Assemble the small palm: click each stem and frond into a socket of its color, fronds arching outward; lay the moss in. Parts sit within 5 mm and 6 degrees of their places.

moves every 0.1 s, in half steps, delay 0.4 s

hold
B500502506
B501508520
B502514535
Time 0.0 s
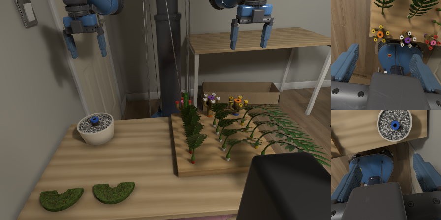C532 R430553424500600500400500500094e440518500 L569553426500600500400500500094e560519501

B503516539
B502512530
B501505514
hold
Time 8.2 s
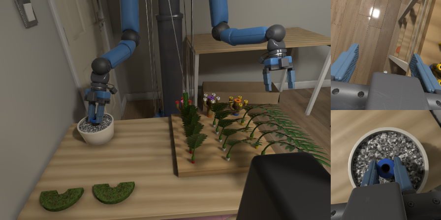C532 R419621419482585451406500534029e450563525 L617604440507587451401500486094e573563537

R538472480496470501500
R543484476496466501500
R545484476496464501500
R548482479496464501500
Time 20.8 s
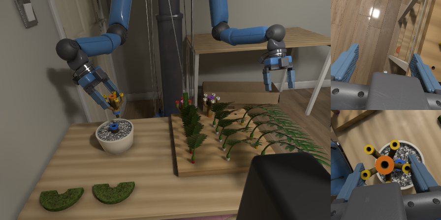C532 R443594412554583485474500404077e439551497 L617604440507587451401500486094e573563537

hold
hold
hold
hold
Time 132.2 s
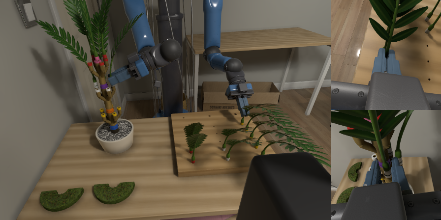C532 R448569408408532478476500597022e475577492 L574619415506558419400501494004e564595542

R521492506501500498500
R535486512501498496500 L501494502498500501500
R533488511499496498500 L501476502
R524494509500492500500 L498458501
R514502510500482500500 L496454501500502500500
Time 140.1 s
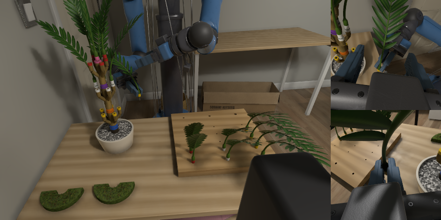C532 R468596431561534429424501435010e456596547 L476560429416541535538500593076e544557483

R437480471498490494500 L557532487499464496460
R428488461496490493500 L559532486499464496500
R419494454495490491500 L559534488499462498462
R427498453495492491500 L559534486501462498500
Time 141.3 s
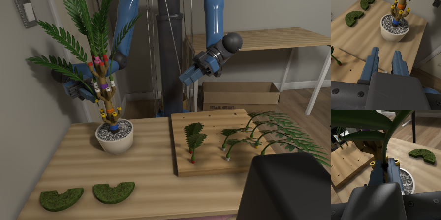C532 R431588409577520439437507423010e432587510 L513581420420548464459500591026e561585512

L564532491503464495500
L564532491503464497500
L566532490503462497500
L566534490503462497500
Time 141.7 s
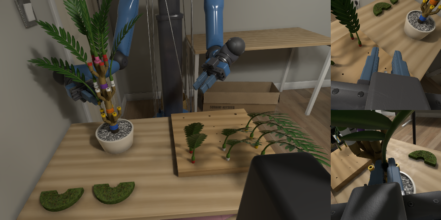C532 R434589407577521439437507423010e433586509 L527589418434550444435500576026e563590523

R500500500 L567534492501462498500
L567532492501462498500
L567532492504462499500
L567534494504462499500
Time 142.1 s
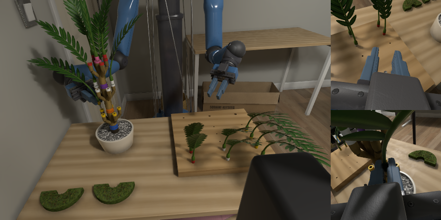C532 R434589407577521439437507423010e433586509 L542596415453553429417500555026e564593531

L567532494504462499500
L565532495504464499500
L563530495504466499500
L551526497502470499500
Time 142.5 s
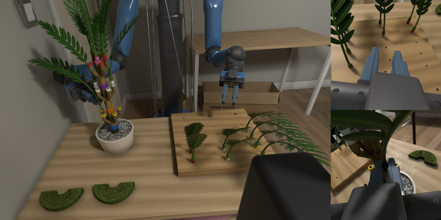C532 R434589407577521439437507423010e433586509 L557603414475555420404500529026e564594536

L537518497502478499500
L519508500
hold
hold
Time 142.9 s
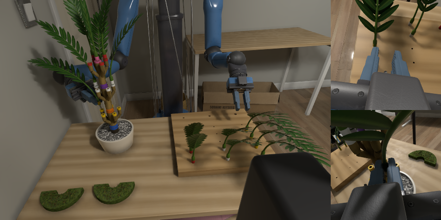C532 R434589407577521439437507423010e433586509 L571610412498557418400500503026e564594538

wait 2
R502506499501500502500 L500508487
R502514499502500506500 L501516477
R502514499503500510500 L501518475
R504512499503500511500 L501518477500502500500
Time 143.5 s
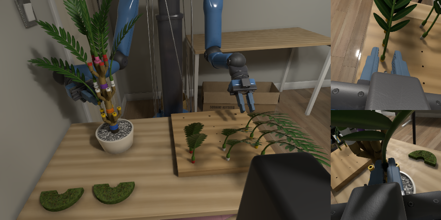C532 R434589407577521439437507423010e433586509 L575612412503558419400500496026e564594538

R504512499504500513500 L502516479
R504514499502500514500 L500512481
R502518499502500512500 L500508485
R502524499502500508500 L501508489
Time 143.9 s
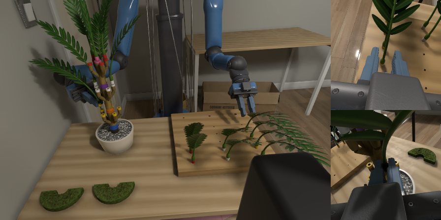C532 R435591407576524439437505423010e433586509 L575615408503558419400500496026e565594535

R500530500 L500506494
R500540500 L499504496
R500548500
R500552500
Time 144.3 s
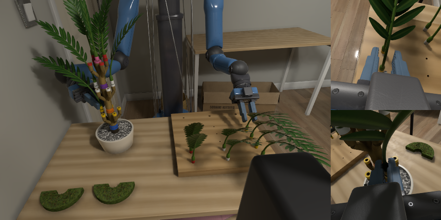C532 R435594407573533440436501423010e434587509 L575618404502558419400500497026e565593531

R502554499
R502552499
R500540500
R500524500
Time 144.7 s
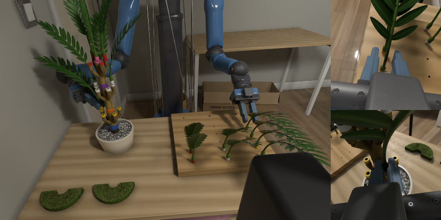C532 R436594407573531439436499423010e434586509 L575618404502558418400500497026e565592530

R500510500
R500498500
R500498500
R500500500
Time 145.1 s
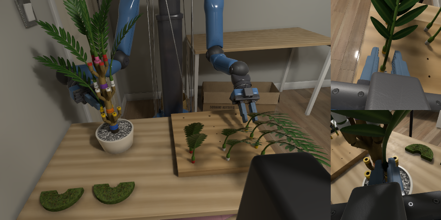C532 R436594407573530439436499423010e434587509 L575618404502558418400500497026e565592530

hold
hold
L500500500
hold
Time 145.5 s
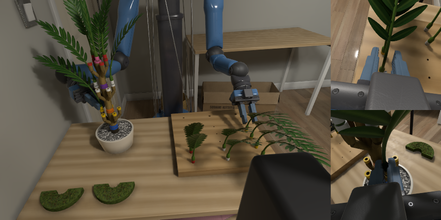C532 R436594407573533440437500423010e434587509 L575619403502558419400500497026e565593530

R500500500503502503512 L500500500500500500474
hold
R500500500502500501500
hold
hold
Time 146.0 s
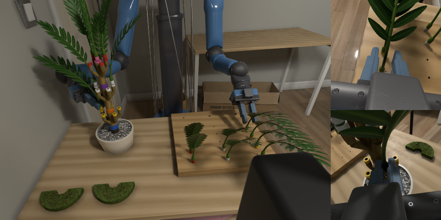C532 R436594407573533440436500423010e434587509 L575619403502558419400500497026e565592530

hold
hold
L501496504496500501500
R497498503 L502490506492500500500
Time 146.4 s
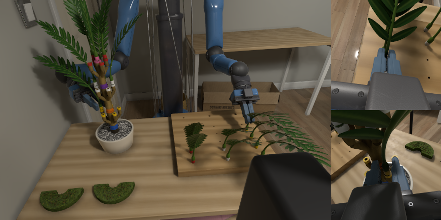C532 R436594407573534440436501423022e434587509 L575619403502558419400500497005e565592530

R484492515 L499472504
R471486528 L499456502
R482490537501498502500 L496452501500502500500
R505500543501496502500 L490460503500506500500
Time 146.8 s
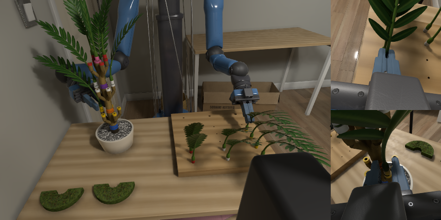C532 R436594407573534440436501423022e434587509 L575618403502556417400500497004e565593531

R537512553501492502500 L475468506500514500500
R565518562503488503500 L457476511498524501500
R586520562504484505500 L440482516498532501500
R595518552503478503500 L432484518500536500500
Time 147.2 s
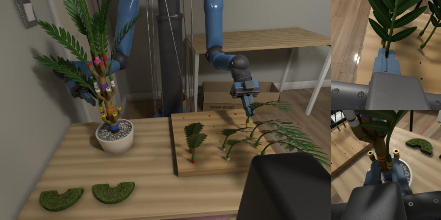C532 R432592413573535441437500422022e433587511 L574609404501555416400500498004e565593531

R602512532501470502500 L431486519500538500500
R607506514501466502500 L429488520500540500500
R607502503501462502500 L429490520500540500500
R608500498500462500500 L429488522501538502500
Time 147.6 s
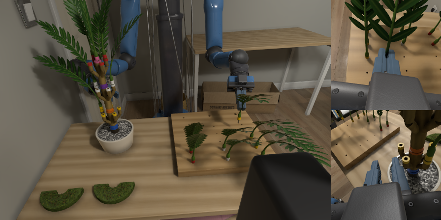C532 R447596426577538449445500417022e441592521 L564604407485555418402500518004e565593532

R608502505500464500500 L430488523501538502500
R604504512501466502500 L432486523500540500500
R585502512501472502500 L432486523500540500500
R561502507500480500500 L432486523500538500500
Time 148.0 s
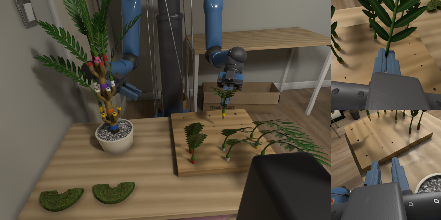C532 R470598429587540471468500405022e446592520 L548602411462555425411500546004e564593531

R532502501500490500500 L430486525500538500500
R508500500 L432486525500538500500
L432486525500538500500
L434486524500538500500
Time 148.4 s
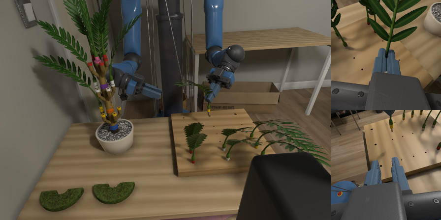C532 R491599431591541492491500400022e450591513 L533599416442555440428500570004e564592528

L435488526502540499500
L435488526502538501500
L437486526501538502500
L441488524500536500500
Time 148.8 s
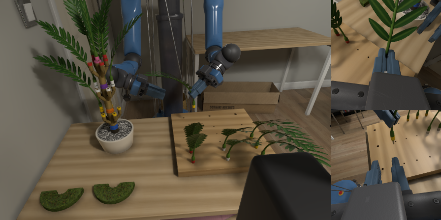C532 R494599431591541494494500400022e451590512 L518596422427555459451500587004e562590522

L452490521500530500500
L465492515500522500500
L481494508
hold
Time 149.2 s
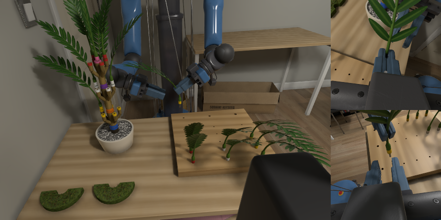C532 R494599431591541494494500400022e451590512 L503593427418555483479500598004e559586514

hold
hold
L500500500
R502500501
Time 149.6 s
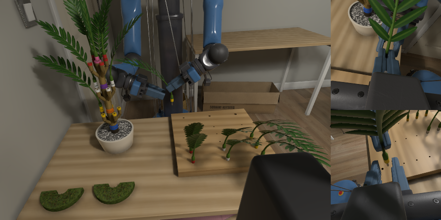C532 R494599431591541494494500400022e451590512 L497592430417555493492500600004e556584509

R516506499
R529512498
R531514499
R529512499
R525510499
R518508499
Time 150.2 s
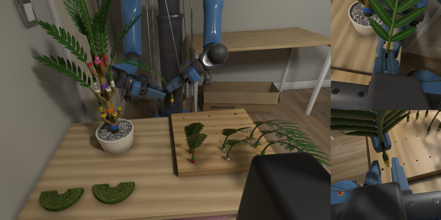C532 R495599431591540494494500400022e451590512 L497592430417555493492500600004e556584510

R510504499
hold
hold
R500498500500500500478
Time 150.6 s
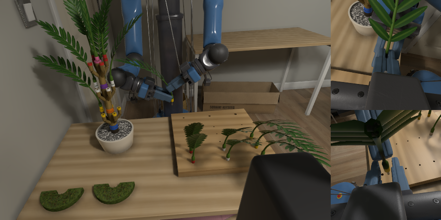C532 R502602430591541494494500400022e453591512 L497592430417555493492500600004e556584510

hold
R501500502
hold
hold
hold
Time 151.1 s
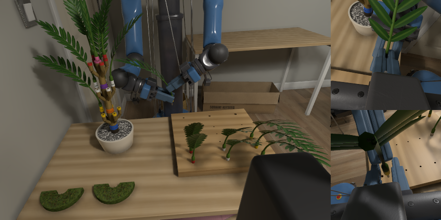C532 R503603430591541494494500400022e454591512 L497592430417555493492500600004e556584510

L501498502500502500514
hold
hold
L500500500
L502498499500500500540
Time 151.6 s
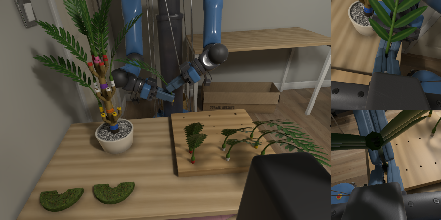C532 R503603430591541494494500400010e454591513 L497592430417555493491500600004e556584510

L517484501501500502540
L532470503499500502540
L537456503500500506529
L535444504499500511500
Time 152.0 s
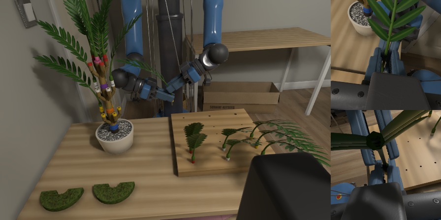C532 R503603430591541494494500400010e454591513 L497592430417555494492500600025e556584509

L532430503498500513500
L528424502498500515500
L521432502500500515500
L518448503500500513500
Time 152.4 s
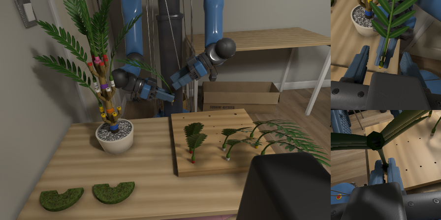C532 R503603430591541494494500400010e454591512 L503584431415552493492499600059e559583509

L509470501
L502490501
hold
hold
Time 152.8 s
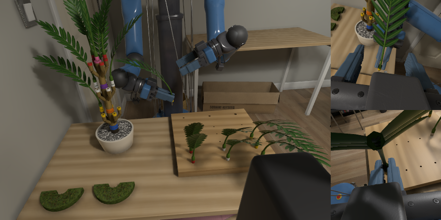C532 R503603430591541494494500400010e454591512 L509570431410543493492500600076e562582506

R487496498499510498500 L512510492500492500500
R475492493499520498500 L526520484501482498460
R466488492499528498500 L538528480501472496460
R458486492499534498500 L545532476501466496460
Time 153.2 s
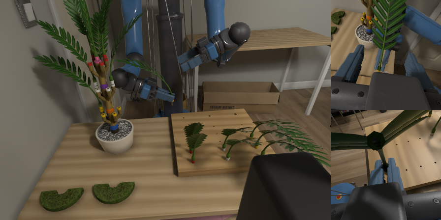C532 R503603430591541494494500400010e454591512 L510567431409541493492500600076e563582506

R453486491499538498500 L550534472501464496460
R455488489499538498500 L552536472501464496467
R453488489499538498500 L552538472501464496500
R453486489499538498500 L551536474503464495500
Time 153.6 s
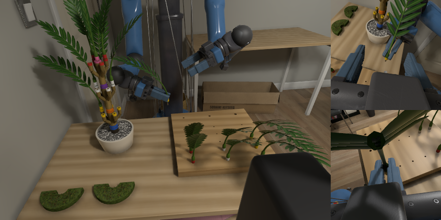C532 R497601429590539479477500403010e453592518 L516572427412543478476499597066e564584509

R452486487499538498500 L553536474503464495500
R451486490499538498500 L553536474501464496500
R449486490499538498500 L553536474503462497500
R451488490499538498500 L553536474503462497500
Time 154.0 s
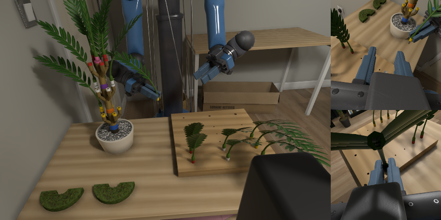C532 R486598426580538454450500413010e453595528 L528580421423546456451500587031e566588517

R451488490498538499500 L553536475503464497500
R449488490498538499500 L553536475503464497500
R449486490498538499500 L556536477503464497500
R448486493499540498500 L556536477503464497500
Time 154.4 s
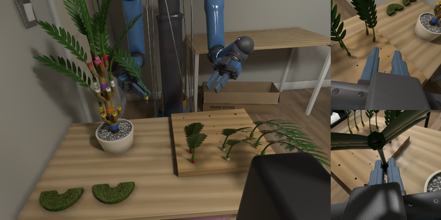C532 R475595424564537433427501431010e454596537 L540588415439549438428499570025e566590524

R448486495499540498500 L556536477505462496500
R448488495498538501500 L554536477506462498500
R448486495498538501500 L554536479504464499500
R448488495498538499500 L554536479504464499500
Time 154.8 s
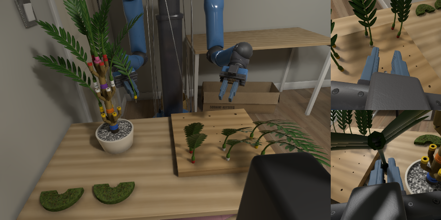C532 R464593422543535417411501455010e456596544 L552596410459552425412500548025e566592528

R448490495498536499500 L552536480504464499500
R451490492498534501500 L550532480504466499500
R462492486500528500500 L542526485504472499500
R473496481500520500500 L531520491504480499500
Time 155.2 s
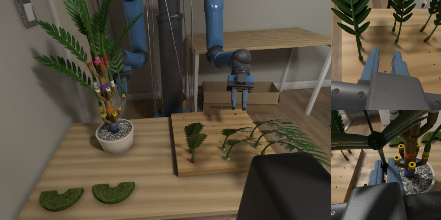C532 R452590421516534407401502483010e456596549 L564605405482555419402500522025e566592529

R486502473 L515510495502490499500
R493504469
R497502478
hold
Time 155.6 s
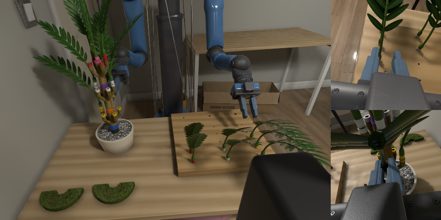C532 R443588418495533406400502506010e456596549 L574611401501558418400500499025e565592527

hold
hold
hold
R501504502 L500508487
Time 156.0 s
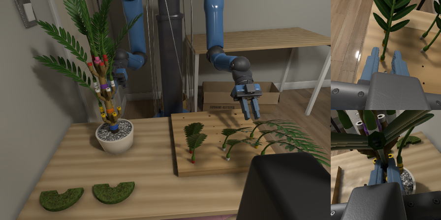C532 R442588413493533406400502508010e455596543 L575612400503558419400500496025e565591527

R499506502 L501516477
R500510500502502499500 L503518474
R499514498504502501500 L501516477500502500500
R501516498509500501500 L502516479
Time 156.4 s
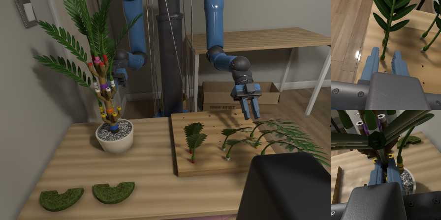C532 R442588413493533406400502508010e455596543 L575612400503558419400500496025e565591527

R499520498511500501500 L500514481
R499524498509500501500 L500510485
R500526500506500500500 L501508489
R500530500 L500504494
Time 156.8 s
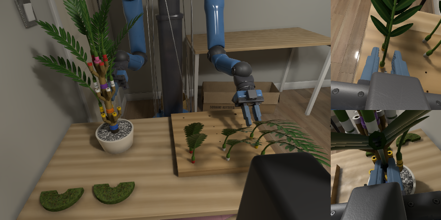C532 R442591413492535407400502509010e455596543 L575616395503558419400500497025e566590522

R500540500 L499502496
R500546500
R500552500
R500554500
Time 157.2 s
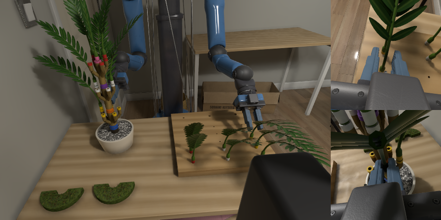C532 R442594413492539408400501509010e455596542 L576618392502558419400500497025e566588519

R500552500 L498504494
R500540500
R500526500
R500512500512498498500
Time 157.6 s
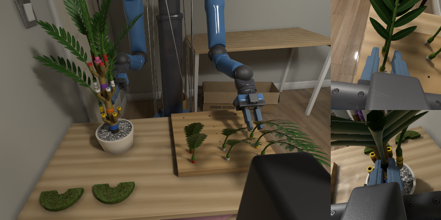C532 R442594413491536407400500509010e455596543 L576618392502558418400500497025e566588519

R500500500
R500498500
R500500500
hold
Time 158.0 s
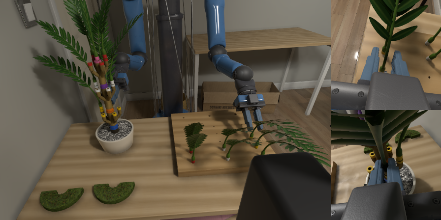C532 R442594413492538408400500509010e455596542 L576619392502558419400500497025e566588519

hold
hold
R500500500504500499512 L500500500500500500474
hold
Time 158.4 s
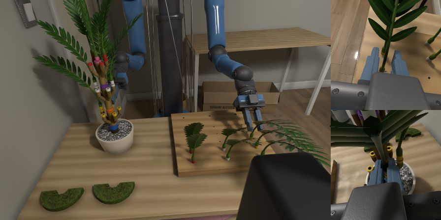C532 R442594413492539408400500508010e455596542 L575619391503558419400500497025e566588519

hold
hold
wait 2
L501498502498500501500
L499496504492500500500
